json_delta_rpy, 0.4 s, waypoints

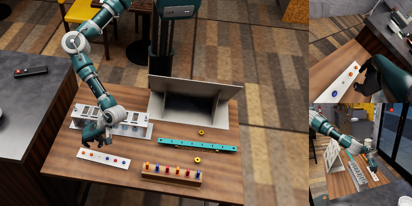R 486 -411 69, -1 1 -100, -15 -99 -1, 18, tips 15 24 124, 15 70 125, 6 43 74, -10 40 66, -22 39 60. Base. Camera 1160 -298 1099, -64 14 -75, 17 98 4

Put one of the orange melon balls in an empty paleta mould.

{"arm": {"position": {"x": 9.9, "y": -17.0, "z": -19.2}, "rotation": {"roll": -0.2, "pitch": -0.3, "yaw": -0.4}, "thumb": {"thumb_x": 0.6, "thumb_y": 0.1, "thumb_z": -0.3}, "index": {"index_x": -0.2, "index_y": -0.7, "index_z": -0.1}, "middle": {"middle_x": -0.1, "middle_y": 0.2, "middle_z": 0.4}, "ring": {"ring_x": -0.1, "ring_y": 0.1, "ring_z": -0.4}, "little": {"little_x": 0.2, "little_y": 0.0, "little_z": 0.1}}, "base": {"forward": 0.0, "left": 0.3, "turn_left": 0.0}}
